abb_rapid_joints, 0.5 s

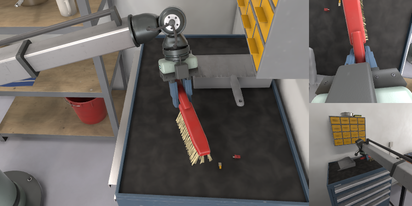R joints -50 103 241 279 -25 -97 74, 769 719 78, 38 -20 -90, -47 -88 0, 26. Camera 1136 344 644, -54 41 -74, 65 76 -6
MoveAbsJ [-50.1,103.3,241.3,279.4,-25.0,-96.9,73.7], vmax, fine, tool0;
g_MoveTo 26.1;

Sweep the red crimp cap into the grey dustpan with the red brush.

MoveAbsJ [-48.2,101.7,255.3,292.7,-22.8,-89.4,60.8], vmax, fine, tool0;
g_MoveTo 0.0;
